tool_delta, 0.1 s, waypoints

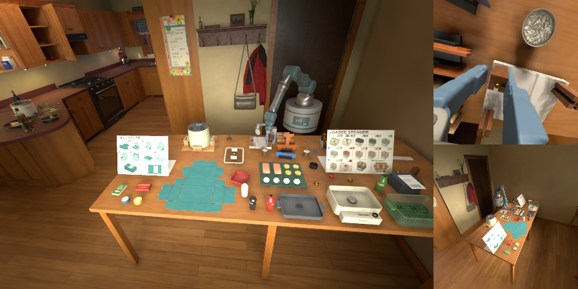R 381 893 1358, 0 100 1, -98 -1 20, 35. Base. Camera 1730, -4 55 84, 100 7 0

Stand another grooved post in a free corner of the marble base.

R501500501501500500499 B500501500
